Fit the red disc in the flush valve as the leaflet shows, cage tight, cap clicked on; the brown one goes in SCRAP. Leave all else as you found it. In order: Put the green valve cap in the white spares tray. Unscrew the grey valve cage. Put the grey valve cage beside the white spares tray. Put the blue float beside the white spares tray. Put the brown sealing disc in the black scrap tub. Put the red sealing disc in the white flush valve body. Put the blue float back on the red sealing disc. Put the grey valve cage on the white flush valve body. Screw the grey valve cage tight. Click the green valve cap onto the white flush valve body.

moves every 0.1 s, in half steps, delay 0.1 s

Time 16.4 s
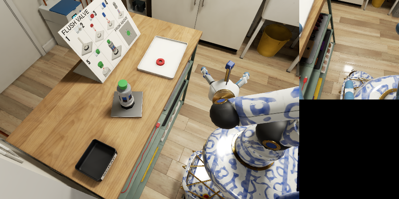C557 R563640355529555578578533447142t500418647i571541647m429541647e613564293

hold
B504499499
B513496496
B524492493
B530491491
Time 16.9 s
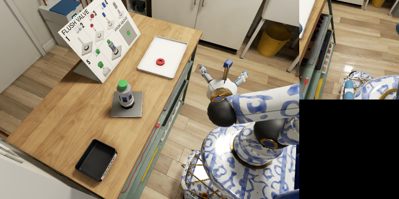C557 R561640357530555578578533447142t500418647i571541647m429541647e611564294

B527492492
B517495495
hold
hold
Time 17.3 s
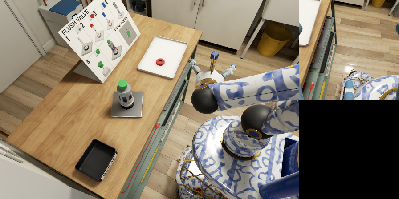C557 R554640365532555577577533445142t500418647i571541647m429541647e603564302

hold
hold
R481500498494502504500t500503500i498499500m502499500
R459498493490506509500t500508500i493496500m507496500
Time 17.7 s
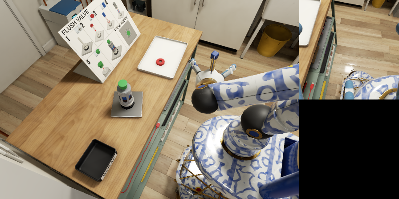C557 R554640365532555577577533445142t500418647i571541647m429541647e603564302

R432498490480508515500t500512500i490494500m510494500
R416498487474512519500t500510500i491495500m509495500
R405496486471514520500t500508500i491495500m509495500
R400496488471514522500t500506500i491495500m509495500
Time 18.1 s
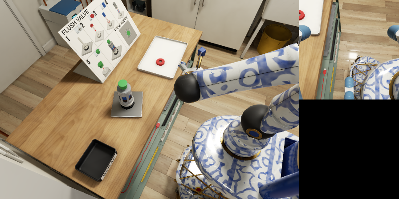C557 R539640362530569566569532435122t500431647i560535647m440535647e595562308

R397498491471514522500t500505500i491495500m509495500
R398496494471514522500t500506500i491495500m509495500
R396496497471516522500t500507500i491495500m509495500
R397496500471516522500t500507500i491494500m509494500
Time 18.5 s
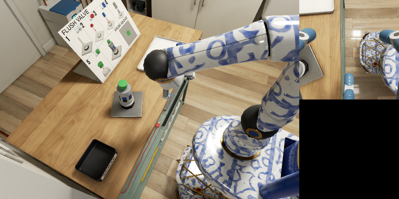C557 R518640359525585546557526422100t500439647i549528647m451528647e581561318

R394496503471516522500t500508500i490494500m510494500
R395496506472516523500t500508500i496498500m504498500
R395498510472518523500t500508500i496498500m504498500
R393498514471518522500t500508500i497498500m503498500
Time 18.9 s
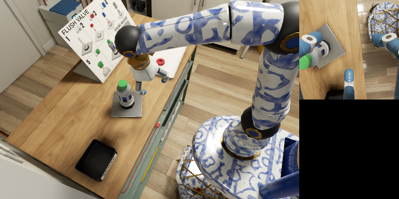C557 R496639359516595525543516411080t500449647i540523647m460523647e567564329

R395500519472518523500t500504500
R401500520475516522500t500505500
R420502517479514517500t500505499i493496499m507496499
R444502512485510513500t500502500i500500499m500500499
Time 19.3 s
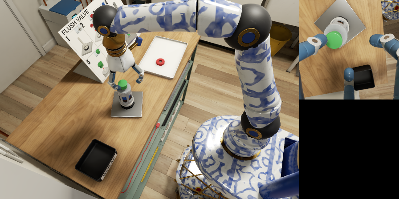C557 R475639362505600505530503405071t500455647i537521647m463521647e552571341

R471500507i501501500m499501500
R490498502498500505500i503502500
hold
hold
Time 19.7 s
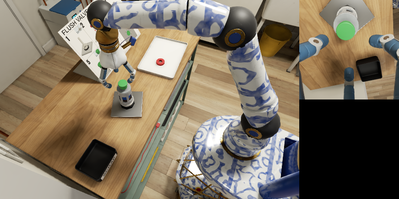C557 R469639363500600500527500404070t500456647i537521647m463521647e548575344

R505510509t500503500i497499500m503498500
R508522517t500506500i496498500m505497500
R510536522
R509544519t500506500i496497500m505497500
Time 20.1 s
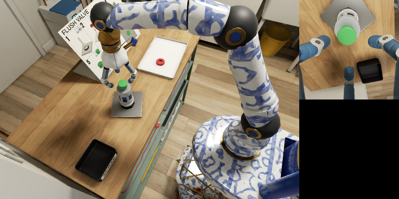C557 R470642365500600500527500404063t500460647i535520647m466520647e548575345

R505546513502500501500t500506500i496497500m505497500
R502542505t500506500i496497500m505497500
R500532500t500506500i496498500m505497500
R500518500t500506500i496498500m505497500
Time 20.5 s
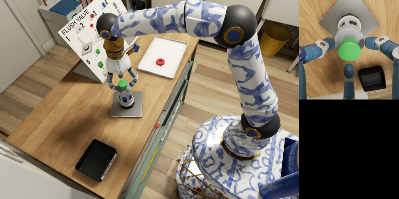C557 R471652367500600500527500404051t500468647i530517647m472516647e548575347

R500508500t500506500i496498500m505497500
Rt500506500i496498500m505497500
Rt500506500i496498500m505497500
Rt500506500i496498500m505497500
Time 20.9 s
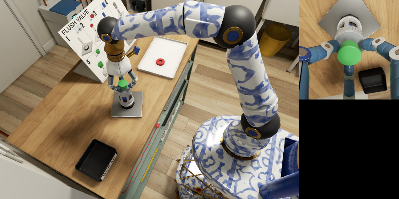C557 R471654367500600500527500404038t500475647i526515647m477513647e548575347

Rt500501499i496498500m505497499
Ri496497500m501499499
Ri496497500
Ri495497500
Rt500509497i491495496m511494495
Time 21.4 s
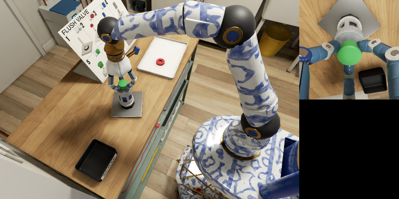C557 R471654367500600500527500404033t500475647i521512647m479512647e548575347

Rt500516493i483490490m521488489
Rt500516493i482490490m521488489
Rm519489490
R502492501
hold
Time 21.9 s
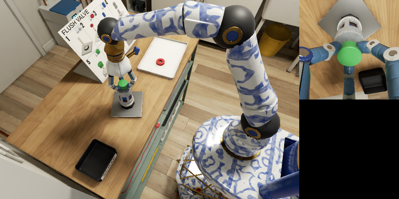C557 R471654367500600500527500404027t500478646i519511646m482510646e548575347

Rt500515493i482490490m519489489
R502498501t500513495i483491491m518489491
Ri484491491
Rm518490491
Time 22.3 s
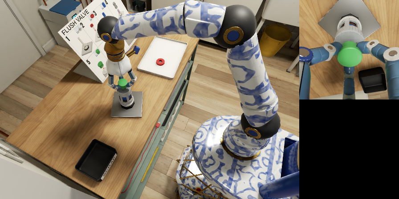C557 R471653367500600500527500404026t500479645i518511646m482510646e548575347

R500492500
R500476500500502500500
R505468509500504500500
R515476526500508500500
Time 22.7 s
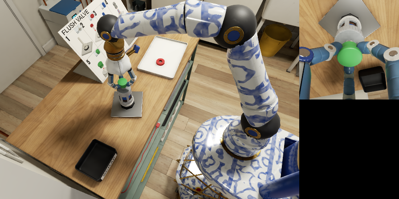C557 R471651367500600500527500404026t500480646i518511645m482510646e549575347

R526492549500514500500
R537506574500522500500
R546520588500526500500
R549530596500528500500
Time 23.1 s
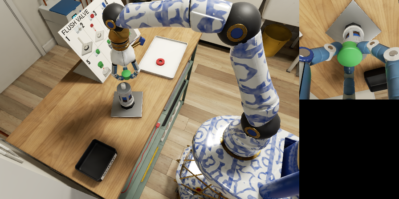C557 R476648377500600500517500401026t500480646i519511645m482510646e551574348

R551534597500528500500
R550536595500528500500
R548538594500528500500
R548540594501530498500
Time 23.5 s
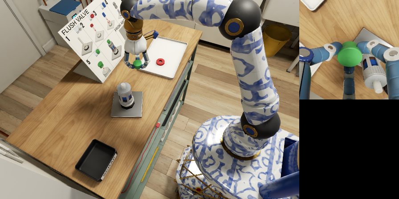C557 R486655397500600500497500400026t500480646i519511645m482510646e554576355

R550542595501530498500
R548544594502528501500t500513494i483490491m519489490
R548544594502528501500i484491491m518489490
R547544591502528501500t500515493i481489489m520488488
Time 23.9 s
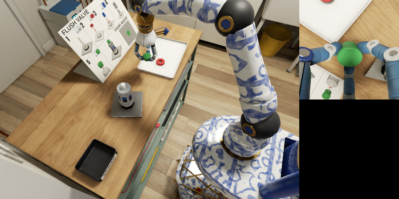C557 R496664417500600500476500403026t500480646i519511645m482510646e555581364

R547546591502528501500t500517492i479488488m523487487
R547548591502528501500t500519491i477487486m525486485
R546550588500528500500
R544554588500528500500
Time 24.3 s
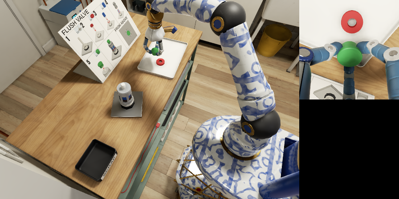C557 R505674436500600500457500410025t500480646i518511645m483510646e555590375

R537552574503526499500
R527546552503520499500
R516536529502512501500
R506528511t500516492i479488488m522486487
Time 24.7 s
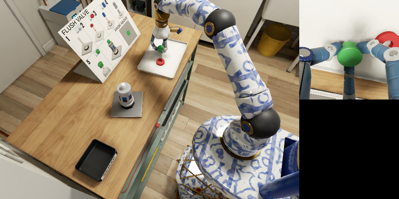C557 R513685451500600499441500419025t500480646i518511645m483510646e555602384

R501518503t500512495i484491492m517489491
hold
R500502500
hold
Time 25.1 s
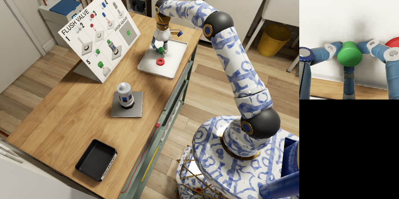C557 R514689452500600500440500420025t500480646i518511645m482510646e555604386

hold
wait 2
R500502500
R500504500
Rt500514494i483490491m519489490
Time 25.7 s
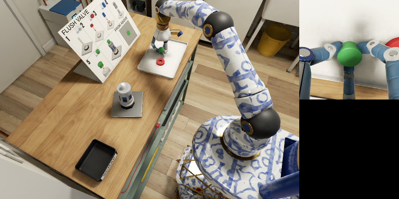C557 R514689452500600500440500420025t500480646i518511645m482510646e555604386

Rt500516492i480489489m521488488
Rt500518491i478487487m524487486
R500500500t500519490i477487485m525486484
Ri477487486
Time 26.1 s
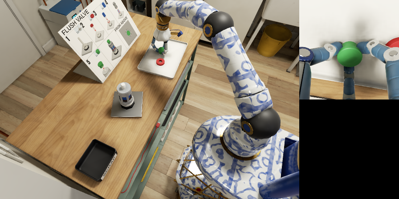C557 R514689452500600500440500420025t500480646i518511645m482510646e555604386

hold
hold
Rt500517492i478487487m523486486
R500502500500502500500t500508497i489493495m512493495
R500502500500504500500t500499500i500500501m501500500
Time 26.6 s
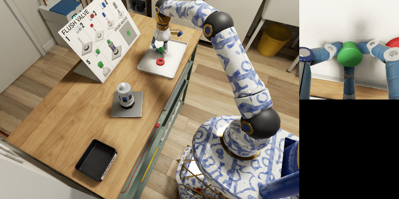C557 R514689452500600500440500420025t500480645i518511645m482510646e555604386

Ri501501500m499501500
Rt500499500i501501500m499501500
Rt500499499i501501499m499501499
Rt500498500i502501500m498501500
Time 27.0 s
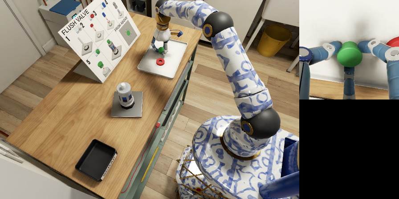C557 R514689453500600500438500421030t500477646i520512646m481511646e555604386

R500492500t500490500i509505500m490505500
R501478498t500485501i513508501m486508501
R499450497500506500500t500481501i516509501m483509501
R498426495500512500500t500482500i517509500m483510500
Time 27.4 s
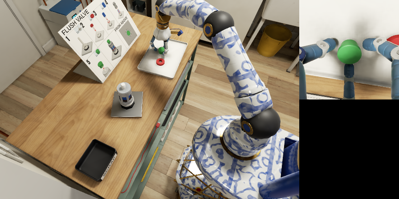C557 R514686452500600500438500421053t500465646i530518646m471517646e555603385

R489412480500522500500t500487500i512506500m488507500
R482410461500530500500i507504500
R471418443500536500500
R463428431498536499500
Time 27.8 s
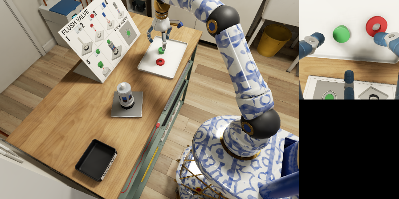C557 R511668447500600501425500434084t500450646i544525647m457525647e555596380

R457438420498536499500
R456448412498536499500
R455456410498536499500
R453462409498538499500
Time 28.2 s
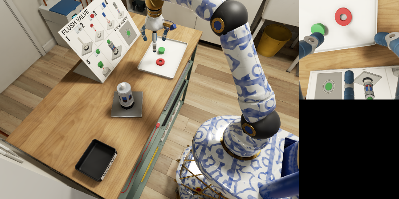C557 R503656430500600501410500456085t500450647i544525647m456525647e554585368

R452468406498538499500
R452472406499536502500
R452476406499536502500
R453480404498536499500
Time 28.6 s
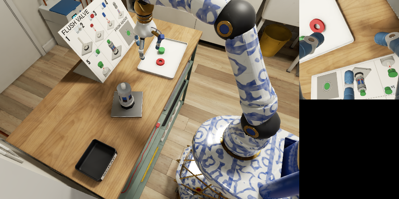C557 R493650411500600501402500481085t500450647i544525647m456525647e552578356

R450484405498536499500
R449486403497538501500
R451490404497538501500
R453494404498536499500
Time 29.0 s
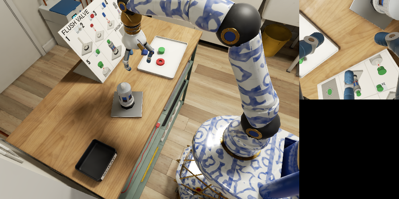C557 R483646391500600500400500508085t500450647i544525647m456525647e550574346

R450500405500536500500
R454504412499534502500
R465508432499526502500
R477512454498522499500
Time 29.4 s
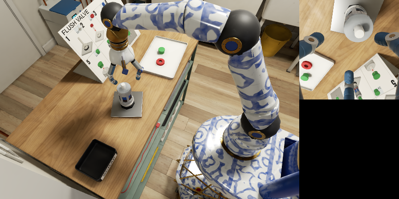C557 R473647372500600501406500533085t500450647i544525647m456525647e547573339

R490510478498526499500
R497504492499538502500
R500500500499556502500
R500498500500576500500
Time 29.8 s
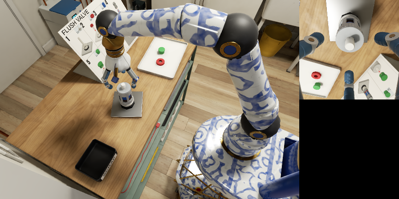C557 R471648367500600500416500554085t500450647i544525647m456525647e546573336

R499500502500592500500
R500500500500604500500
R502500501499610502500
R502500501499610502500
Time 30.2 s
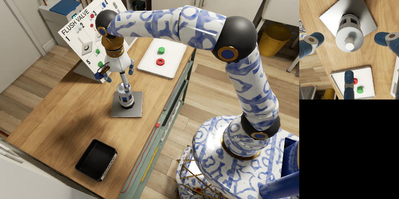C557 R471648367500600500469500595085t500450647i544525647m456525647e544574334

R500498500500610500500
R500500500500610500500
R500500500500610500500
R502498501500610500500
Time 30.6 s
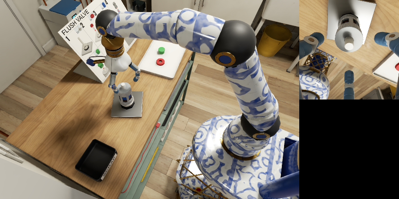C557 R471648368500600500547500588085t500450647i544525647m456525647e543574331

R500500500500612500500
R498500499500612500500
R500500500500612500500
R500500500500608500500
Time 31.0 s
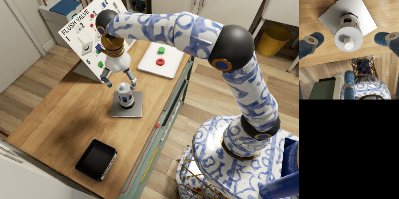C557 R471648367500600500596500527085t500450647i544525647m456525647e541575328

R500500500500596500500
R500500500500582500500
R500500500500562500500e492504483
R502500501500540500500e483510468
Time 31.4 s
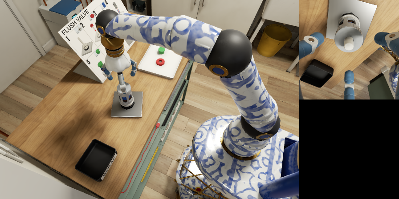C557 R471648368500600500592500462085t500450647i544525647m456525647e540575325

R501500498500520500500
hold
hold
hold
